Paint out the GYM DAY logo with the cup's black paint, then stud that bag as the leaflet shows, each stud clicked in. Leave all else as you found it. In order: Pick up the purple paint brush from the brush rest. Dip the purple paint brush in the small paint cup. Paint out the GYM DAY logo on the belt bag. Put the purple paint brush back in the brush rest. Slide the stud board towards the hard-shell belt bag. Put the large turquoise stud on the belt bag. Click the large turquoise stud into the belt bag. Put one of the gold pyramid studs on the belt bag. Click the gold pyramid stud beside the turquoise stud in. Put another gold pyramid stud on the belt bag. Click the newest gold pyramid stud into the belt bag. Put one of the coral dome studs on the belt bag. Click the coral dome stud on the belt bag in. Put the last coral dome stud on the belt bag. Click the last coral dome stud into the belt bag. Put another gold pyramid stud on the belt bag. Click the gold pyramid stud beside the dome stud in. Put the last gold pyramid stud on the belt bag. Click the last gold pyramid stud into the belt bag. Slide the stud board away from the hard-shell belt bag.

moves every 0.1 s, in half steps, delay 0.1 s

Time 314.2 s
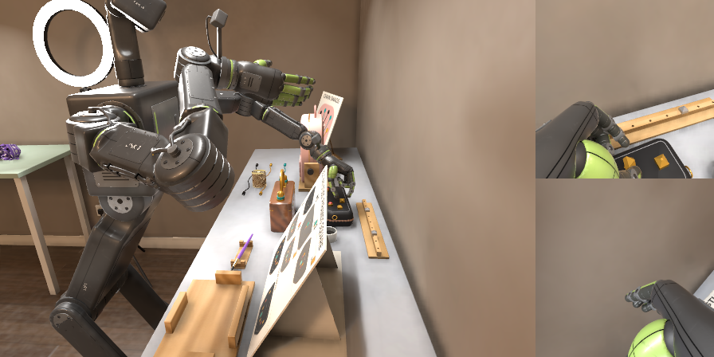C520 R510518463556502583576538447096t515488623i521606624m504606625r487607622l472604602e470542372 L554623531495590457401500513015t515474624i515433625m506456573r490459566l479461560e476546594

L498492492544500495500e522488482
L498490492544498495500e526490478
L498492492542500495500
L496498490542502495500
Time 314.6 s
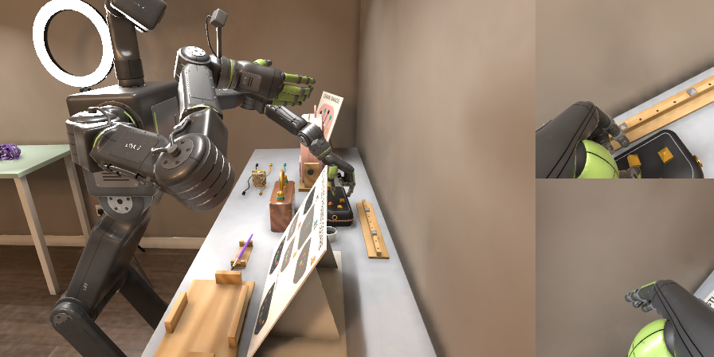C520 R510518463556502583576538447096t515488623i521606624m504606625r487607622l472604602e470542372 L554622531498599487401500512015t515474624i515433625m506456574r490459566l478461560e481543590

L494500490542502495500
L494500490542502495500
L496500490542502493500
L496502490542502493500
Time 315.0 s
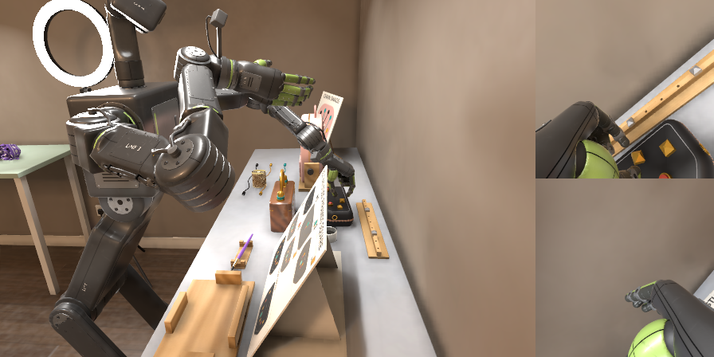C520 R510517463556502583576538447096t515488623i521606624m504606625r487607622l472604602e470542372 L553622530503598518401500514015t515474624i515433625m506456574r490459566l478461560e488543582

L496504490542502495500e539496443
L496504490542502495500e537494441
L496502492538502495500
L494504494532502498500
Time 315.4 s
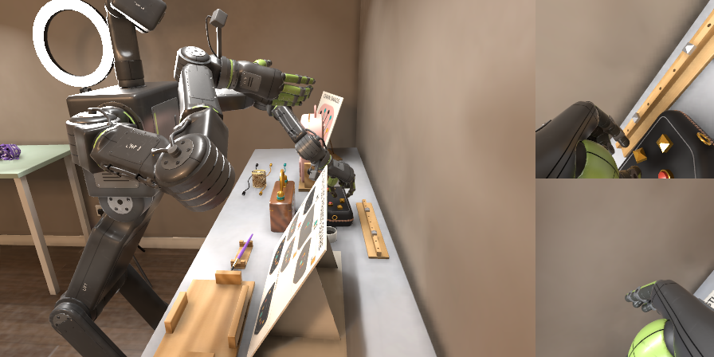C520 R510517463556502583576538447096t515488623i521606624m504606625r487607622l472604602e470542372 L553623530508588547401501516015t515474624i515433625m506456574r490459566l478461560e495542571

L496502496524502498500
L496500498516500498500
L498498500508500498500
hold
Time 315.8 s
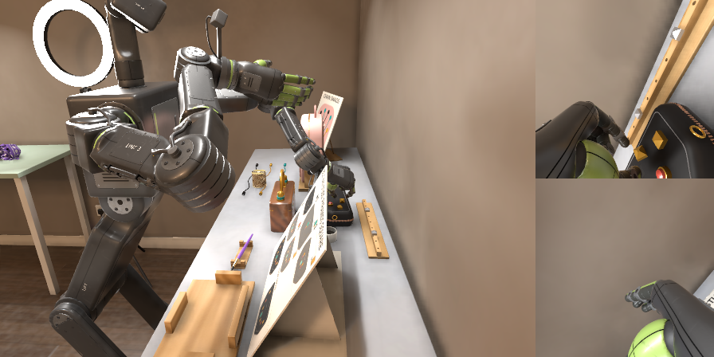C520 R510517463556502583576538447096t515488623i521606624m504606625r487607622l472604602e470542372 L553623529510579560401500517015t515474624i515433625m506456574r490459566l478461560e498543565

L498498500
hold
hold
hold
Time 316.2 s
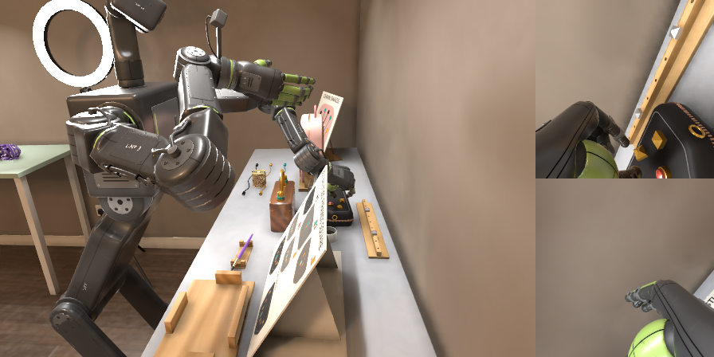C520 R510517463556502583576538448096t515488623i521606624m504606625r487607622l472604602e470542372 L553623529511579560401501517015t515474624i515433625m506456574r490459566l478461560e498543565

L498500500
hold
hold
hold
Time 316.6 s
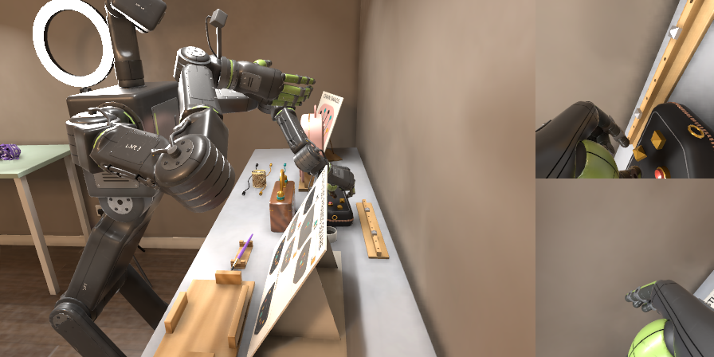C520 R510517463556502583576538448096t515488623i521606624m504606625r487607622l472604602e470542372 L553623529511579560401501517015t515474624i515433625m506456574r490459566l478461560e498543565

L500504500500496500500
L500510500500492500500
L502512498500492500500
L502510498
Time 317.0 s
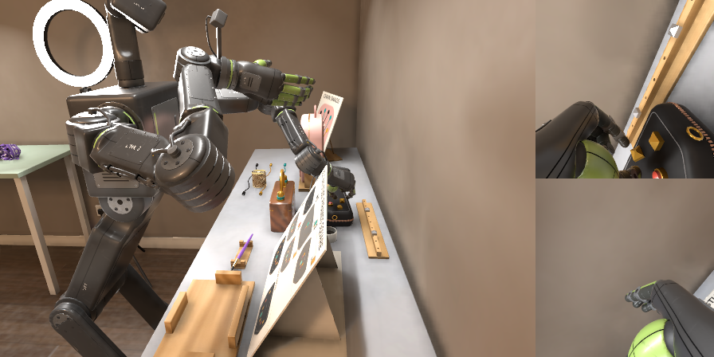C520 R510517463556502583576538447096t515488623i521606624m504606625r487607622l472604602e470542372 L553625529508579561401500513015t515474624i515433625m506456574r490459566l478461560e498545563

L500510500500498500500
L498510502
hold
hold
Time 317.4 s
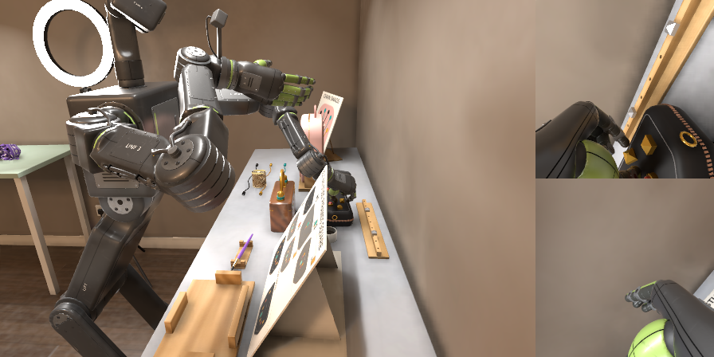C520 R510517463556502583576538447096t515488623i521606624m504606625r487607622l472604602e470542372 L554628529507579561401500512015t515474624i515433625m506456574r490459566l478461560e499547563

hold
Lt500497500i500504500
Lt500496500i500505500
Lt500496500i500505500
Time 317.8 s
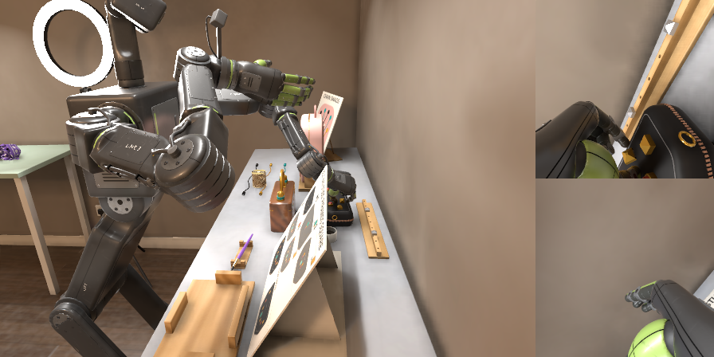C520 R510517463556502583576538448096t515488623i521606624m504606625r487607622l472604602e470542372 L554628529507579561401500512012t515473624i515435625m506456574r490459566l478461560e499547563

Lt500496500i500505500
Lt500496500i500505500
Lt500496500i501506500
Lt500499500
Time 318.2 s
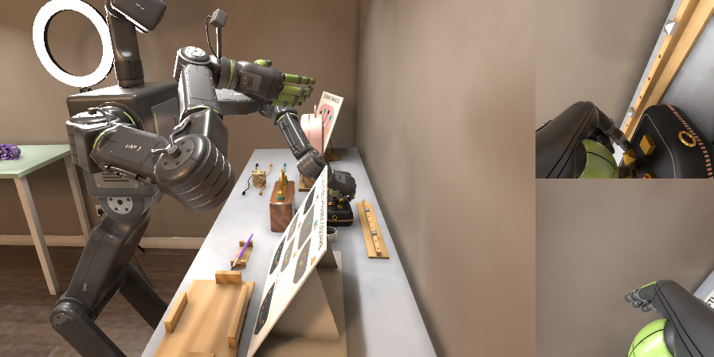C520 R510517463556502583576538448096t515488623i521606624m504606625r487607622l472604602e470542372 L554628529507579561401500512006t515469624i515440626m506456574r490459566l478461560e499547563

Lt501497499i501505498l500500499
Lt501492497i501508496m500500497r500500497l500500498
Lt501490497i501509497l501500497
Lt501494499i501505499m500500497r500500497
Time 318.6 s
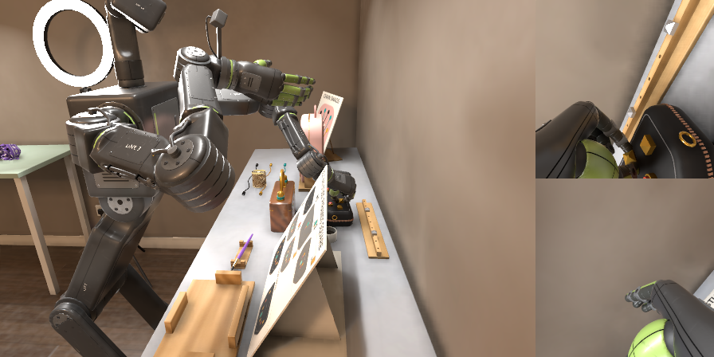C520 R510517463556502583576538448096t515488623i521606624m504606625r487607622l472604602e470542372 L554628529507579561401500512004t515468624i516442625m506456572r490459564l478461558e499547563

L498486502t500496499i500504499m500500497r500500497l501499498
L498472504498500500500m500500497l500500498
L498472514490500502500m500500497r500499497l500500498
L498478526480500502500i501504499l500499498e479478548
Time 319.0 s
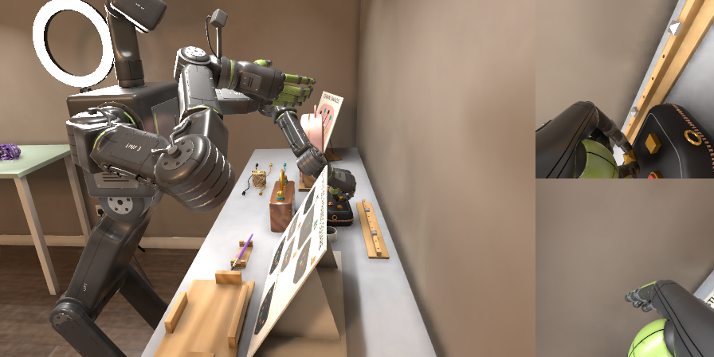C520 R510517463556502583576538448096t515488623i521606624m504606625r487607622l472604602e470542372 L554624530507580560401500512004t515468624i516442625m507456569r490459561l479460555e497544566

L499482538470500502500e469480562
L499482546464500502500
L497486554460500503500
L499490562460500503500
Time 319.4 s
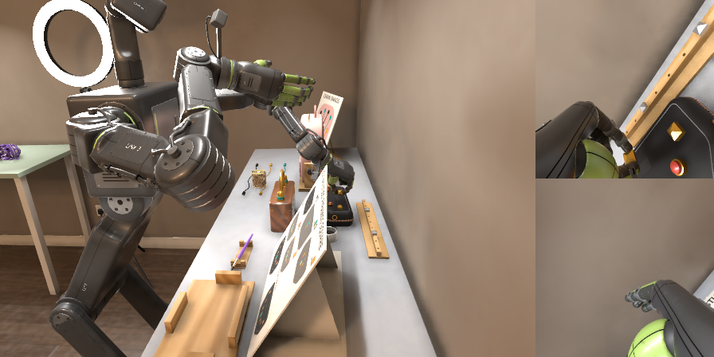C520 R510517463556502583576538448096t515488623i521606624m504606625r487607622l472604602e470542372 L554622538505592540401500512004t515468624i516442626m507456567r490459559l479459554e488541582

L499496570460500503500t501494499i500505498m500500499
L497500574460498503500t501495499i500504498
L497500578460498503500e439498553
L497500576462498503500e449494541
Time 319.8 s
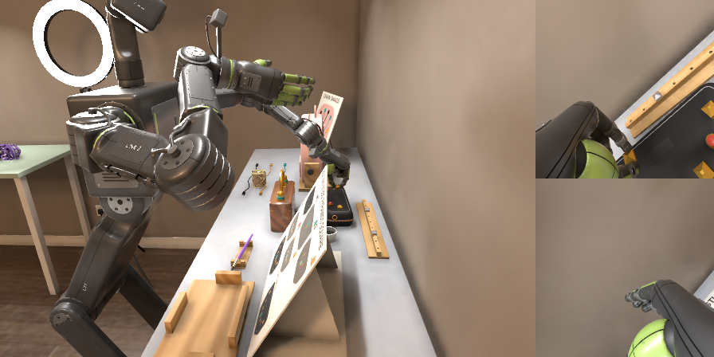C520 R510517463556502583576538448096t515488623i521606624m504606625r487607622l472604602e470542372 L553622552501599511401500511004t515468624i516442625m507456567r490459559l479459554e473541597

L499500566466498502500t501494499i501505499
L499500554470500502500t501495499i501504499
L499498542478500500500
L498498530484498500500t500496499
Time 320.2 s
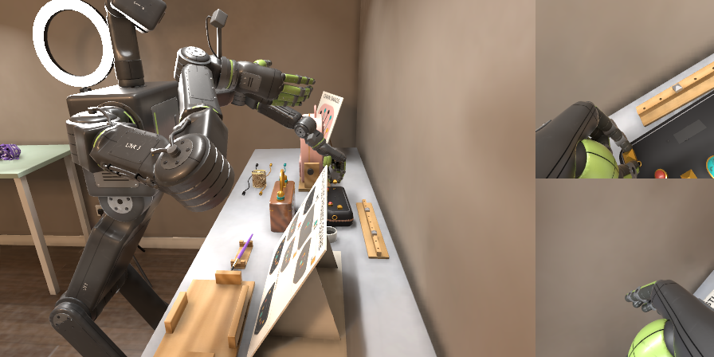C520 R510517463556502583576538447096t515488623i521606624m504606625r487607622l472604602e470542372 L553623566498599487400500510004t515468624i516441625m507456567r490459559l479459554e466541602

L498498514
L496498502498500500500
hold
L498496498
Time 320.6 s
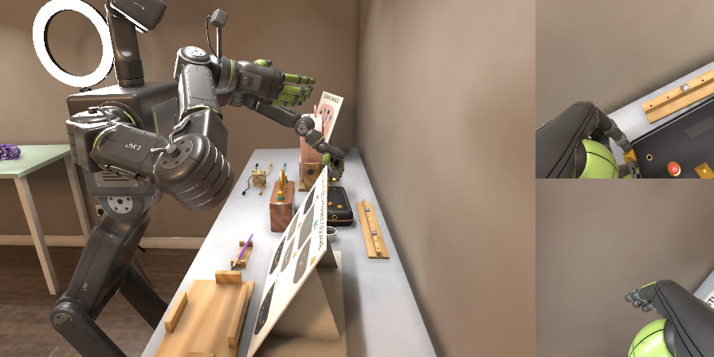C520 R510517463556502583576538447096t515488623i521606624m504606625r487607622l472604602e470542372 L553623568498598482400500509004t515468624i516441625m507456567r490459559l479459554e465542602

L498496498
hold
hold
hold
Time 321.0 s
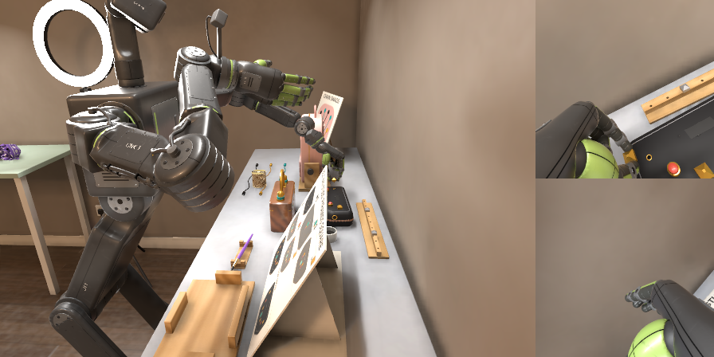C520 R510517463556502583576538447096t515488623i521606624m504606625r487607622l472604602e470542372 L553623568498598482400500509004t515468624i516441625m507456567r490459559l479459554e465542602

L498496496
hold
hold
hold
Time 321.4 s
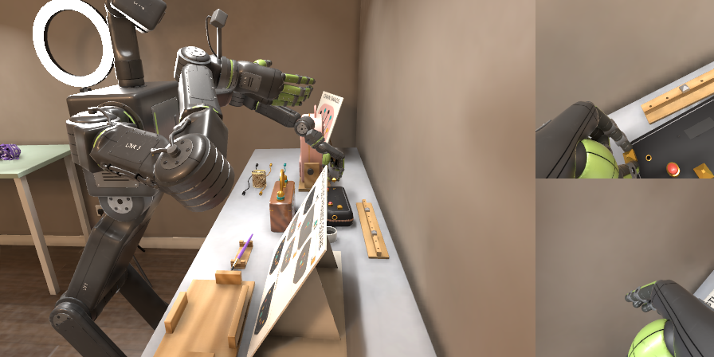C520 R510517463556502583576538447096t515488623i521606624m504606625r487607622l472604602e470542372 L553623568498598482400500509004t515468624i516441625m507456567r490459559l479459554e465542602

L496502488
L496506480
L496510478
L496510480
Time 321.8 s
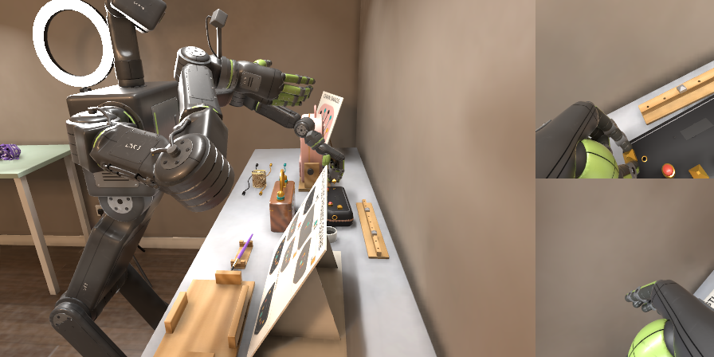C520 R510517463556502583576538447096t515488623i521606624m504606625r487607622l472604602e470542372 L553624566498598482400500509004t515468624i516441625m507456567r490459559l479459554e466542602

L496510486
L496508492
L496508498
L498508500
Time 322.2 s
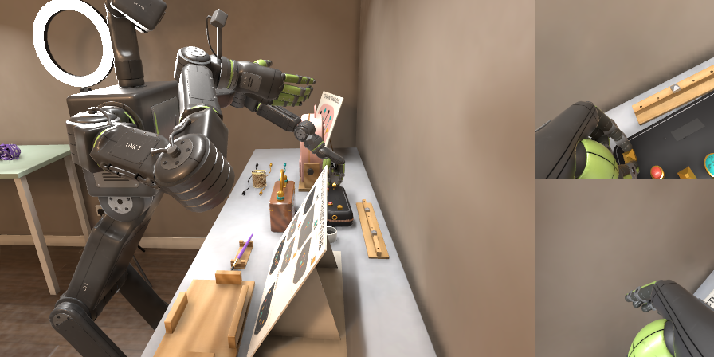C520 R510517463556502583576538447096t515488623i521606624m504606625r487607622l472604602e470542372 L553626563498598482400500509004t515468624i516441625m507456567r490459559l479459554e467543601

hold
L498498498
hold
hold
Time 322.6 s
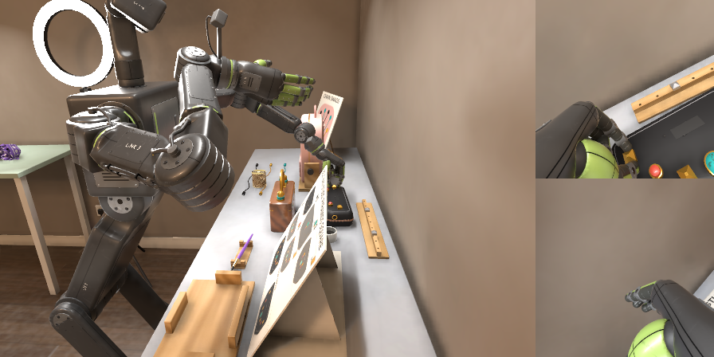C520 R510517463556502583576538447096t515488623i521606624m504606625r487607622l472604602e470542372 L553628563498598482400500509004t515468624i516441625m507456567r490459559l479459554e467544601

Lt501498499i500502499
Lt500501500i500501500
Lt500502500i500498500
Lt500504500i500496500
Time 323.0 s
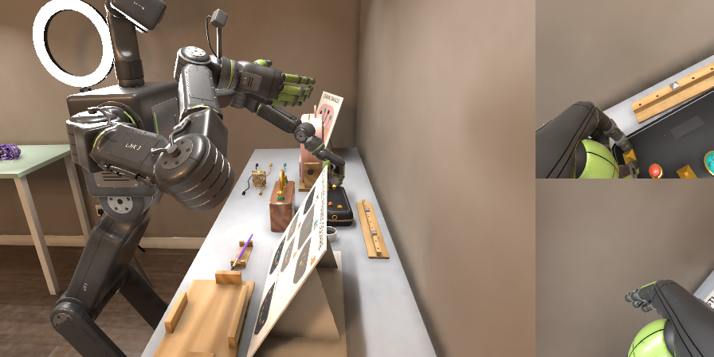C520 R510517463556502583576538447096t515488623i521606624m504606625r487607622l472604602e470542372 L553628563498598482400500509005t515469624i516441625m507456567r490459559l479459554e467543601

Lt500503500
Lt500501500i499496500m500500502r500500502l500501501
hold
Lm500500502l500500503
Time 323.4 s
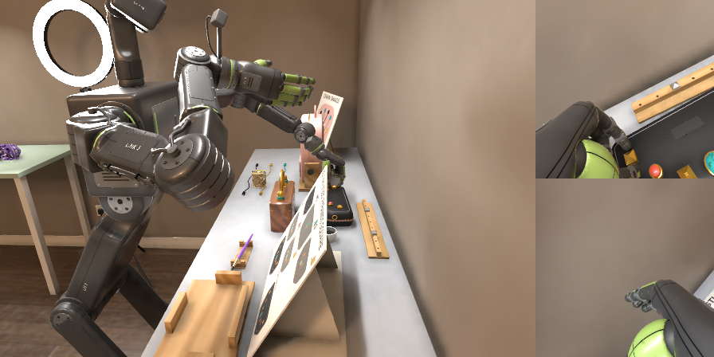C520 R510517463556502583576538447096t515488623i521606624m504606625r487607622l472604602e470542372 L553628563498598482400500509011t515472624i516436625m507456568r490459560l478460554e467543601

L498492498m500500502r500500502l500500503
L498484498m500500502
L498480496m500500502r500500502l500500502
L498480496m500500502r500500502e502488500
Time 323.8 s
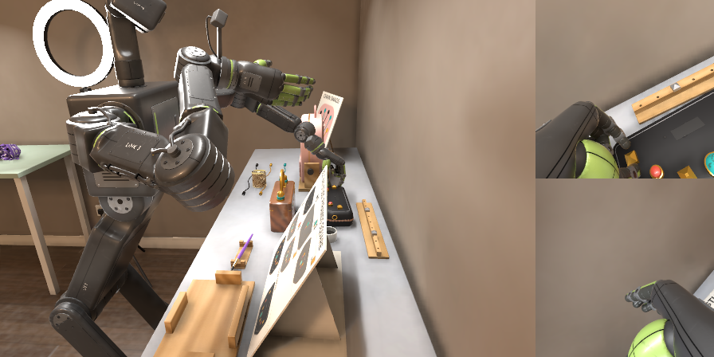C520 R510517463556502583576538447096t515488623i521606624m504606625r487607622l472604602e470542372 L553627563498598482400500509011t515471624i515435625m507456570r490459563l478460557e467543601

L498484496m500500502r500500502
Lm499500502l501501501
Lm499500502r500501501
Lm500500502r500501501
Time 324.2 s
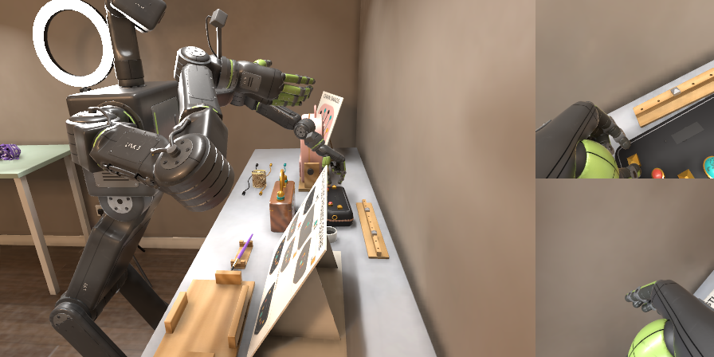C520 R510517463556502583576538447096t515488623i521606624m504606625r487607622l472604602e470542372 L553624563498598482400500509011t515471624i515435625m506456572r490459565l478460559e467541601

Lr500501501
Lt500495500i500505500m500500501
hold
Li501505500
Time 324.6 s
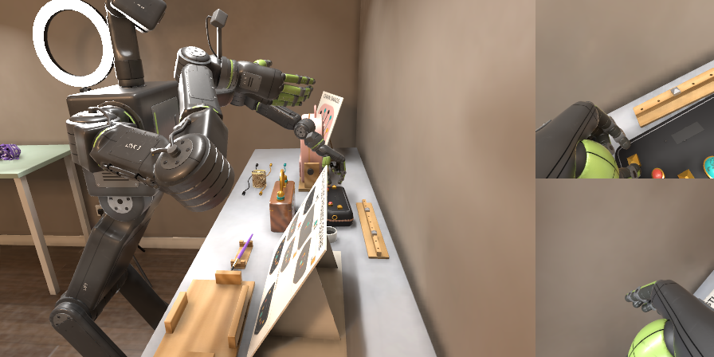C520 R510517463556502583576538447096t515488623i521606624m504606625r487607622l472604602e470542372 L553624563498598482400500509007t515469624i515438626m506456574r490460566l479461559e467541601

Lt500496500i501505500
Lt500496500i501505500
Lt500496500i500505500
Lt500496500i500505500
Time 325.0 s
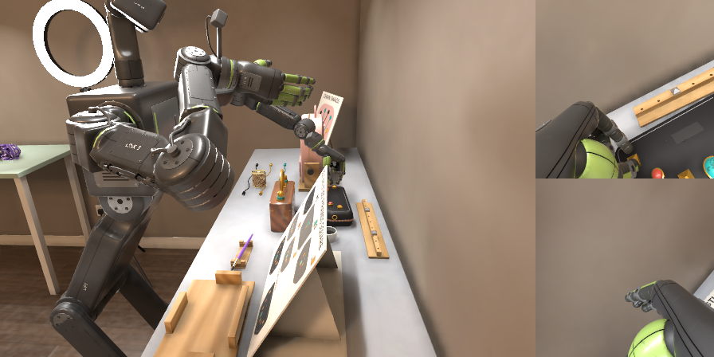C520 R510517463556502583576538447096t515488623i521606624m504606625r487607622l472604602e470542372 L553624563498598482400500509000t515464624i516444626m506456574r490460566l479461559e467541601

Lt499496500i500505500
Lt500496500
Lt500498500
Lt501489496i502512496m500500499r500500499l500500499
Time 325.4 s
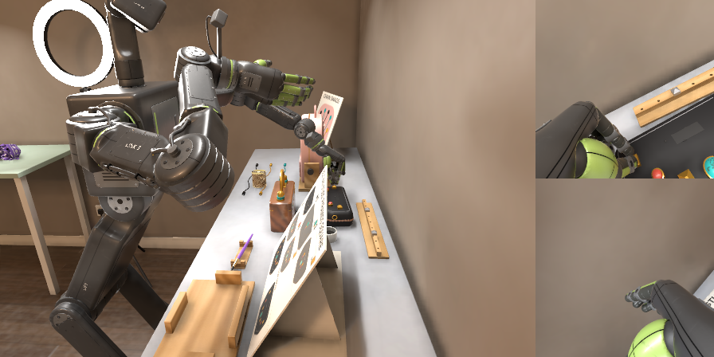C520 R510517463556502583576538447096t515488623i521606624m504606625r487607622l472604602e470542372 L553624563498598482400500509000t515461625i517448626m506456574r490460566l479461559e467541601

L498498498t500494498i501506498m500500497r500500497l500500497
Li501504499
L496498498t500496499i500502499m500500497r500500497
L496502498r500499499
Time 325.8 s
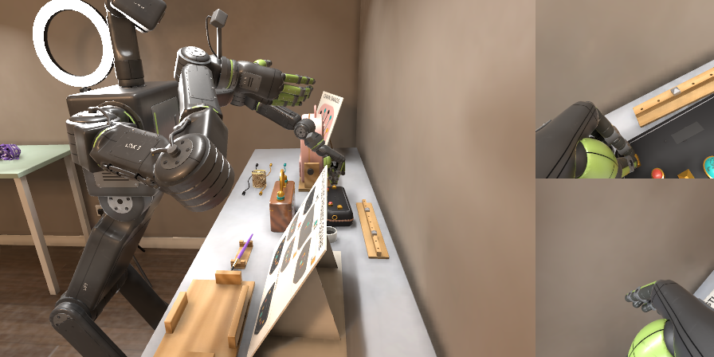C520 R510517463556502583576538447096t515488623i521606624m504606625r487607622l472604602e470542372 L553624563498598482400500509000t515461625i517450625m506456572r490460563l479461557e467541601

L498510500
L498516498t500497499i500499500m500500501r500500501l500500501
L498516498m500500502r500500502l500500502
L496520500t501490497i501506498l500500501
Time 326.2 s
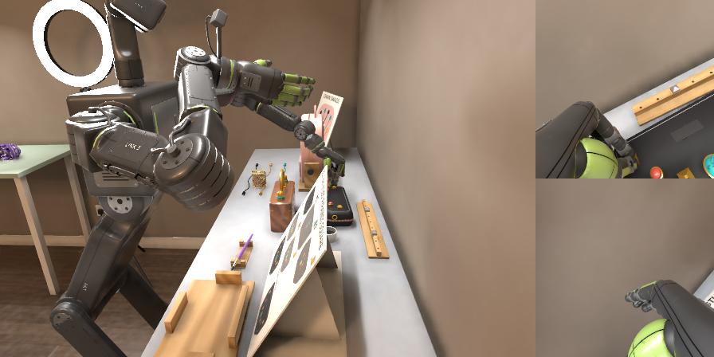C520 R510517463556502583576538447096t515488623i521606624m504606625r487607622l472604602e470542372 L553626563498598481400500509000t514461625i517452624m506456570r490459563l479461557e467542601

L496526502r499500500
L496528502t501489497m500500499
Lr500500499
L494528502i501506498l501500499
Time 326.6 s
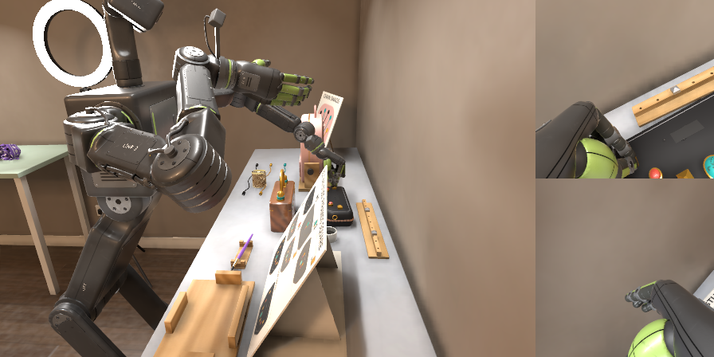C520 R509517463556502583576538448096t515488623i521606624m504606625r487607622l472604602e470542372 L553627563500598481400501509000t514462625i517453624m506456572r490460564l478461558e468543600

hold
hold
hold
L494532502
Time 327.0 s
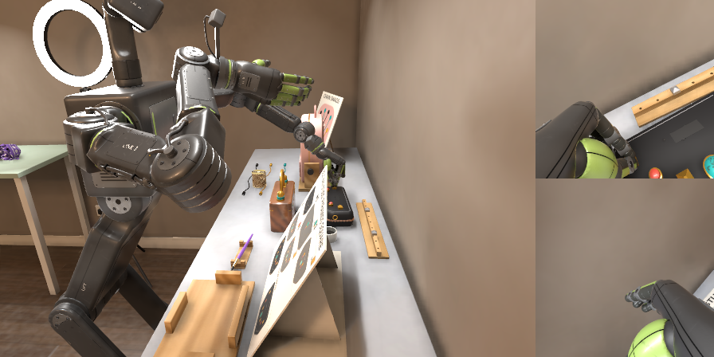C520 R509517463556502583576538448096t515488623i521606624m504606625r487607622l472604602e470542372 L553626563500598481400501509000t514462625i517453624m506456571r490460563l479461557e468543600

L494536504
L494538504
hold
hold
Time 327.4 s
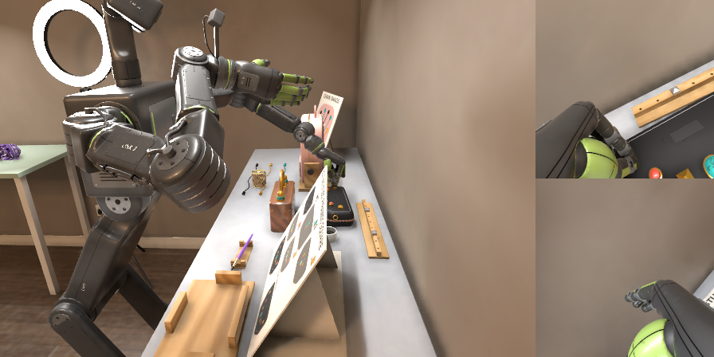C520 R509517463556502583576538448096t515488623i521606624m504606625r487607622l472604602e470542372 L553627562500598481400502509000t514462625i517453624m506456571r490460563l479461557e468543600

hold
hold
hold
hold
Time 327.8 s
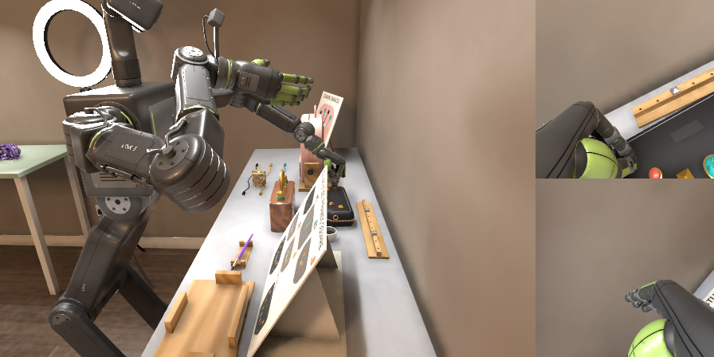C520 R509517463556502583576538448096t515488623i521606624m504606625r487607622l472604602e470542372 L553627562500598481400502509000t514462625i517453624m506456571r490460563l479461557e468543600

hold
hold
hold
hold
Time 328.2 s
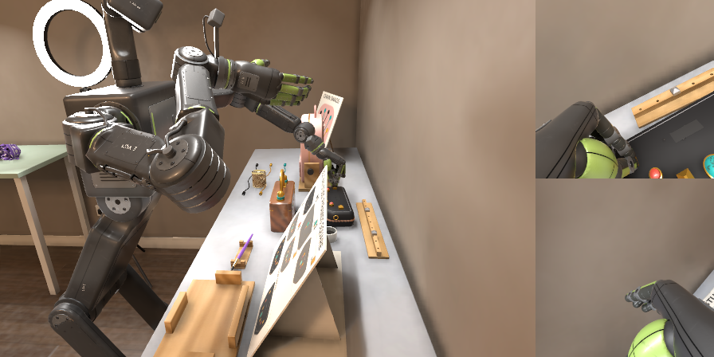C520 R509517463556502583576538448096t515488623i521606624m504606625r487607622l472604602e470542372 L553627562500598481400502509000t514462625i517453624m506456571r490460563l479461557e469543600

hold
hold
hold
hold
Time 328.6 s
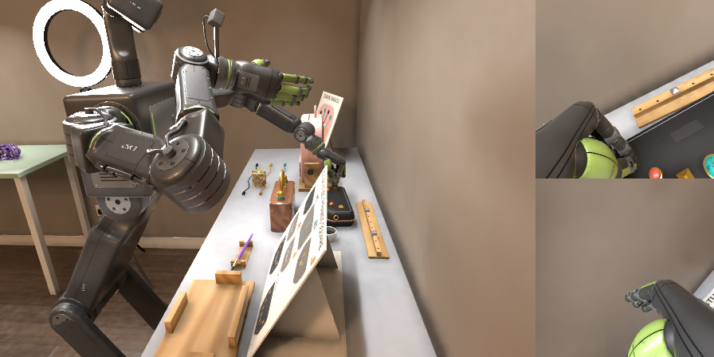C520 R509517463556502583576538448096t515488623i521606624m504606625r487607622l472604602e470542372 L553627562500598481400502509000t514462625i517453624m506456571r490460563l479461557e469543600

hold
hold
hold
hold
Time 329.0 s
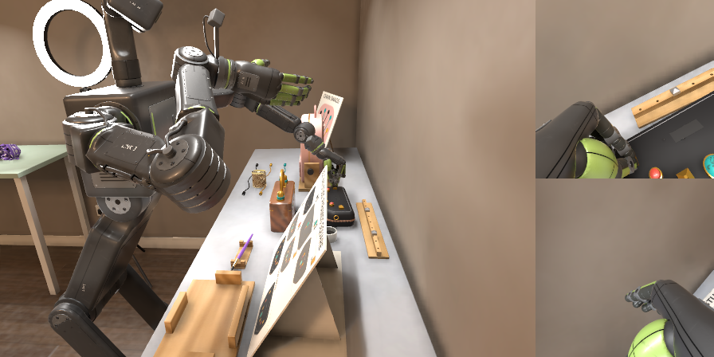C520 R509517463556502583576538448096t515488623i521606624m504606625r487607622l472604602e470542372 L554627562500598481400502509000t514462625i517453624m506456571r490460563l479461557e469543600

hold
hold
hold
hold
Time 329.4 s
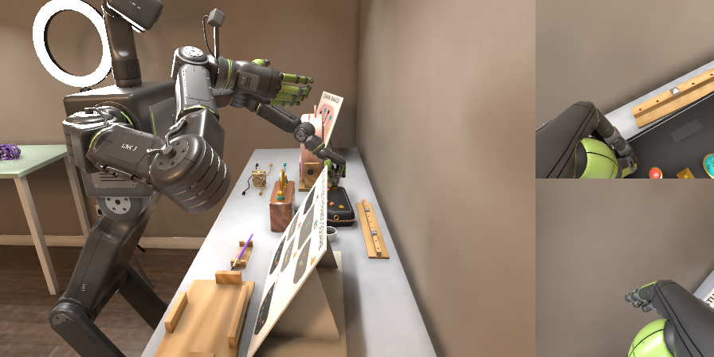C520 R509517463556502583576538448096t515488623i521606624m504606625r487607622l472604602e470542372 L554627562500598481400502509000t514462625i517453624m506456571r490460563l479461557e469543600

hold
hold
hold
hold
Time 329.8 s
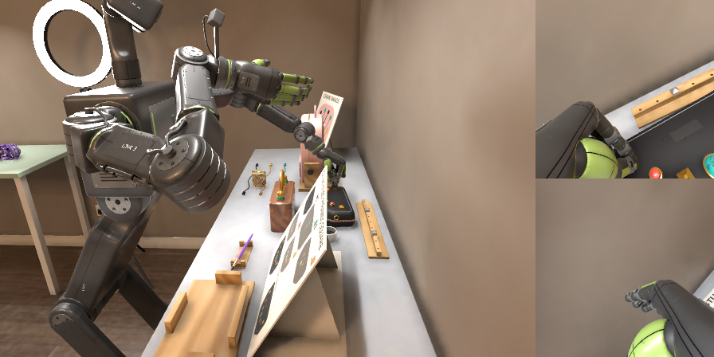C520 R509517463556502583576538448096t515488623i521606624m504606625r487607622l472604602e470542372 L554627562500598481400502509000t514462625i517453624m506456571r490460563l479461557e469543600

hold
hold
hold
hold
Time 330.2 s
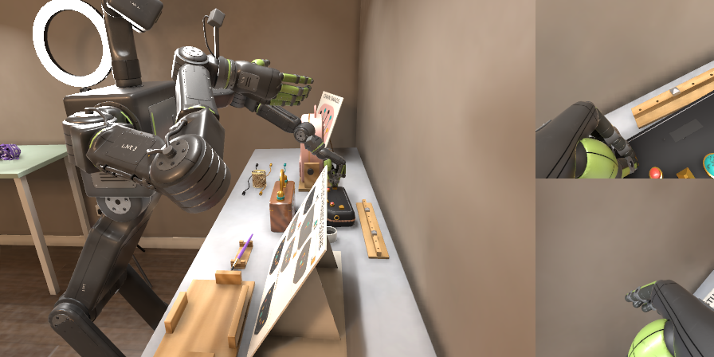C520 R509517463556502583576538448096t515488623i521606624m504606625r487607622l472604602e470542372 L554627562500598481400502509000t514462625i517453624m506456571r490460563l479461557e469543600

hold
hold
hold
hold
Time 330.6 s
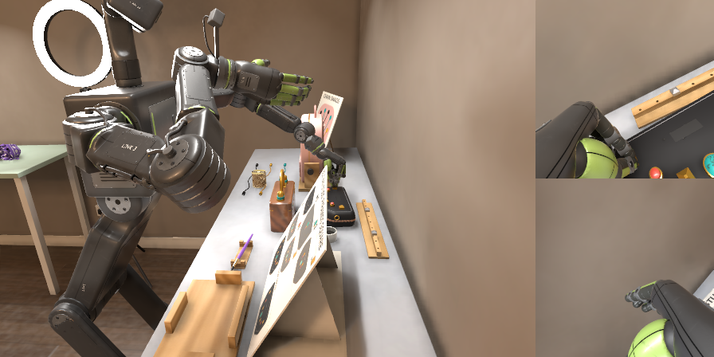C520 R509517463556502583576538448096t515488623i521606624m504606625r487607622l472604602e470542372 L554627562500598481400502509000t514462625i517453624m506456571r490460563l479461557e469543600

hold
hold
hold
hold
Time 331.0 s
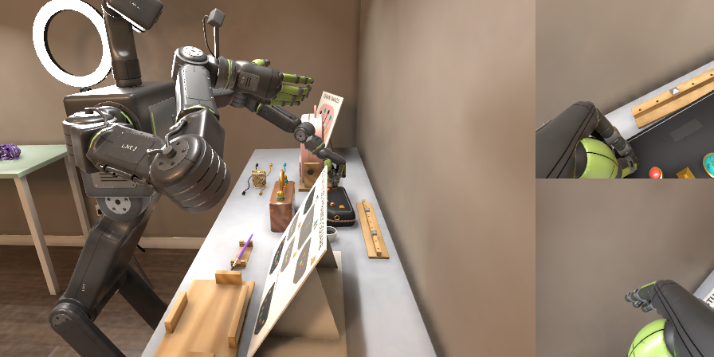C520 R509517463556502583576538448096t515488623i521606624m504606625r487607622l472604602e470542372 L554627562500598481400502509000t515462625i517452624m506456571r490460563l479461557e469543600

hold
hold
hold
L492522506t501492498i501504498
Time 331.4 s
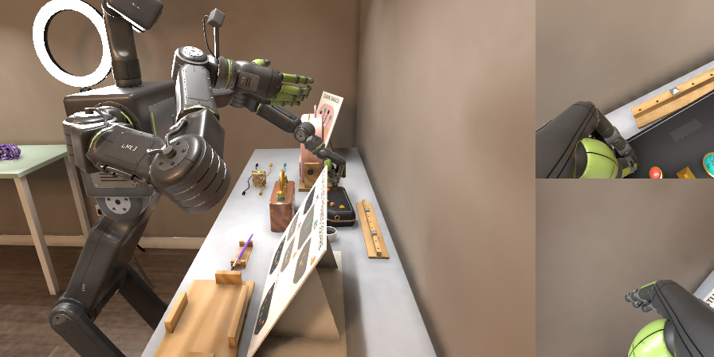C520 R509517463556502583576538448096t515488623i521606624m504606625r487607622l472604602e470542372 L554627562500598481400502509000t515462625i517452624m506456571r490460563l479461557e469543600

L492506506t500498500i500501500
L494490506t500503500i500499500
L498474504t500505500i500498501
L514468502502502498500t500507500i499493501
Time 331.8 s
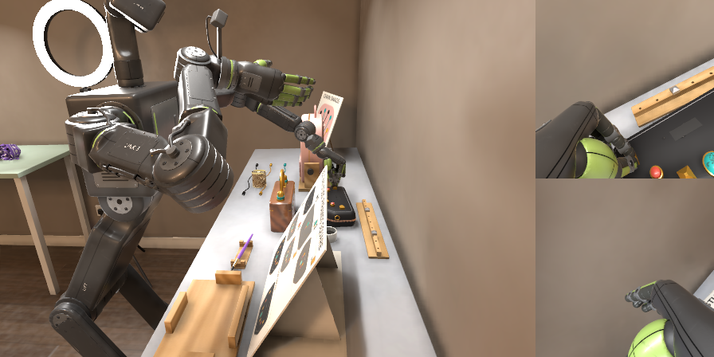C520 R511518463556502583576538447096t515488623i521606624m504606625r487607622l472604602e470542372 L553625563498598482400499509000t515463625i517451625m506456571r490460563l479461557e467542601

L526474502504504498500t500514500i498482501m500500502r500500502l500500501
L528484500504504500500t500508499i498484500l500500502
L522492500504504500500m500500502r500500502
L512496500m500500502
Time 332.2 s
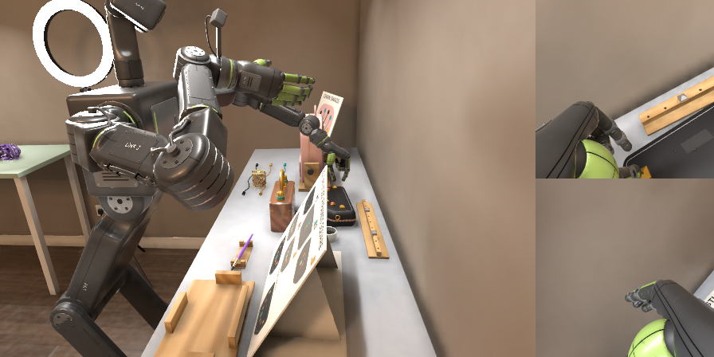C520 R510517463556502583576538447096t515488623i521606624m504606625r487607622l472604602e470541372 L558621564498599484401500511013t515474625i516436626m506456572r490460564l479461558e470542599

Lr500500501l500500501
hold
hold
L508500484498500500500
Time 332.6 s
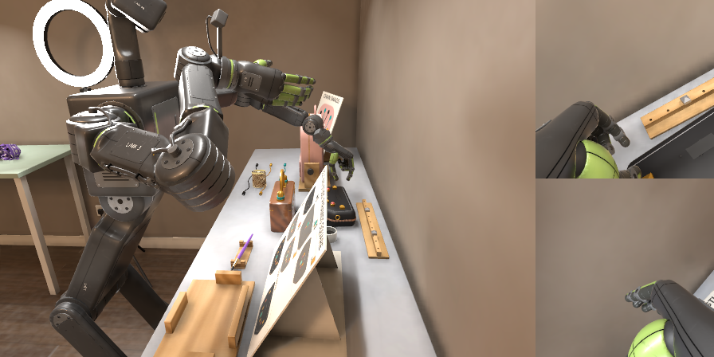C520 R510517463556502583576538447096t515488623i521606624m504606625r487607622l472604602e470541372 L560621564498599485401500512015t515474624i515432626m506456574r490460566l479461559e471542599

L522502468498500502500e534502476
L535504452496500504500e547502461
L545506441496502506500e555508449
L549514435496502506500
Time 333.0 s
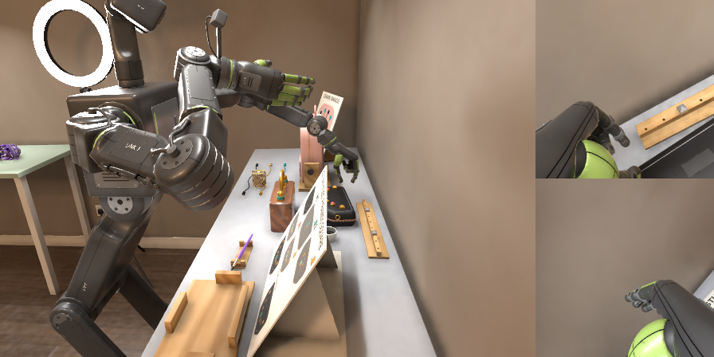C520 R510517463556502583576538447096t515488623i521606624m504606625r487607622l472604602e470541372 L566622556496598482401498513015t515474624i515432626m506456574r490460566l479461559e480543591

L547522437496500504500
L533534452498500502500
L522540466
L512536478
